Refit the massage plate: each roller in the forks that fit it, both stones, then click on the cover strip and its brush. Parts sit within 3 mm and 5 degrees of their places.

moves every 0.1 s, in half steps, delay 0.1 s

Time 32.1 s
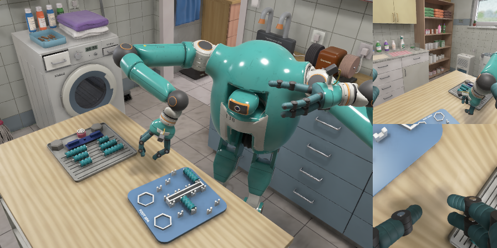C535 R468692478458590490409459508028t500477646i512522647m488522647e445622539 L561603431400508503504503600126t500575645i512426647m488426647e665656444

R404500509493536497500e489492543
R404500509493536497500
R404498509494536495500
R406500510494536495500
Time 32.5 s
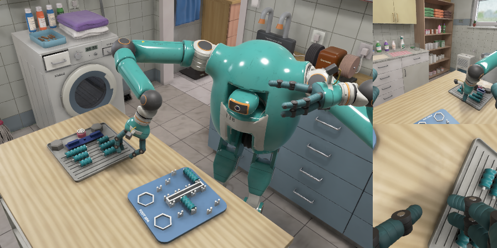C535 R447692480460591497414463535028t500477646i512522647m488522647e442621549 L561603431400507503504504600126t500575645i512426647m488426647e665656444

R404500509494536495500
R404500509494536495500
R415500508493536497500
R436502506493536497500
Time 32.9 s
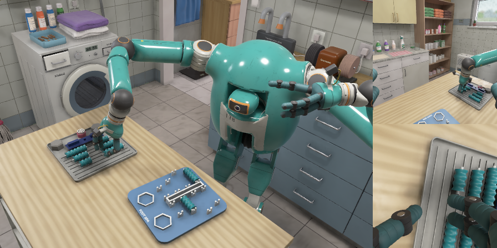C535 R425692483464593504425469559028t500477646i512522647m488522647e441622554 L561603431400508503504503600126t500575645i512426647m488426647e665656444

R448516507495528498500
R444540512
R451552515500502500500
R471548511
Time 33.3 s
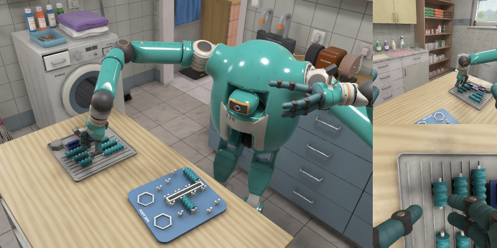C535 R412696485467594507438473573028t500477646i512522647m488522647e441625554 L561603431400508503504503600126t500575645i512426647m488426647e665656444

R489532506
hold
hold
hold
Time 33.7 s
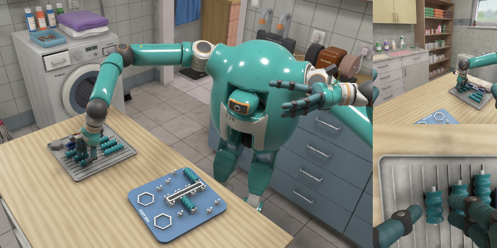C535 R408704487467594507438472573028t500477646i512522647m488522647e440628554 L561603431400508503504503600126t500575645i512426647m488426647e665656444

R500500500
R500504500
R499510502
R498516504500498500500
R498518504
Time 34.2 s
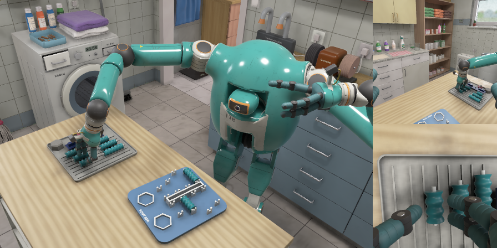C535 R408705487467594507438472573028t500477646i512522647m488522647e440629554 L561603431400508503504503600126t500575645i512426647m488426647e665656444

R498518504
R497518503e501500498
R497514503
R497506501
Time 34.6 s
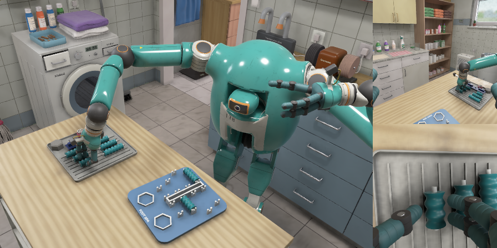C535 R407709488466594507437472573028t500477646i512522647m488522647e440630554 L561603431400508503504503600126t500575645i512426647m488426647e665656444

hold
hold
hold
Rt500506500i500495500m500495500
hold
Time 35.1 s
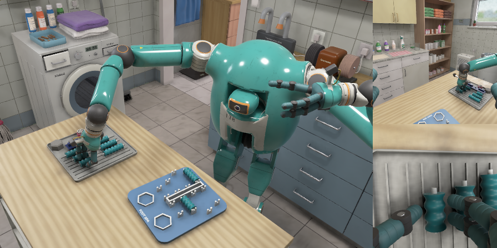C535 R407709488466594507437472573028t500477646i512522647m488522647e440630554 L561603431400508503504503600126t500575645i512426647m488426647e665656444

Ri500495500m500495500
Rt500501500i500495500m500500499
Rt500502499i500499499m500499499
Rt500508497i500495498m500494498
